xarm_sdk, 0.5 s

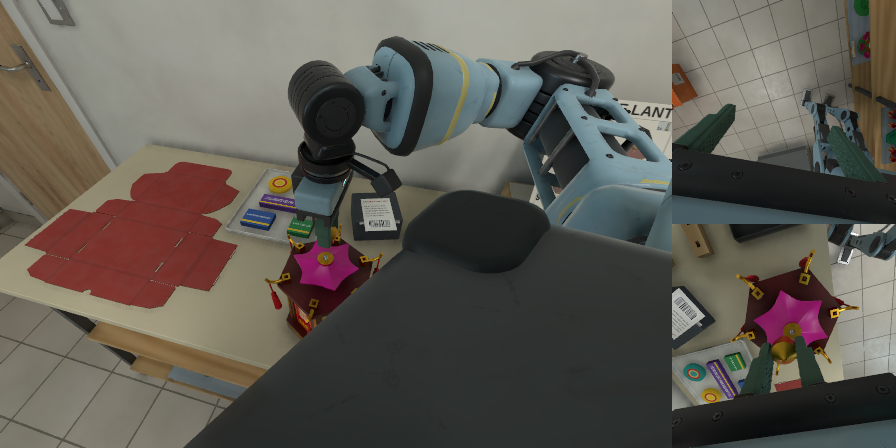R 362 -277 1038, 1 0 -100, -47 88 0, 26. L 279 403 1148, 1 0 -100, 0 -100 0, 110. Base. Head -45 46. Camera 123 -56 1396, 49 -49 -72, -71 -71 0
right.set_servo_cartesian([361.8, -276.5, 1037.8, -179.9, 0.3, -152.2])
right.set_gripper_position(204)
left.set_servo_cartesian([279.3, 403.0, 1147.8, -179.8, -0.4, 0.1])
left.set_gripper_position(850)
base.move(0.0, 0.0, 0.0)
head.move(-45.0, 46.3)

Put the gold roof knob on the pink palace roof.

right.set_servo_cartesian([357.7, -264.8, 1024.8, -180.3, 0.1, -149.6])
right.set_gripper_position(8)
left.set_servo_cartesian([279.4, 402.7, 1147.0, -179.8, -0.3, 0.1])
base.move(0.0, -0.1, 0.0)
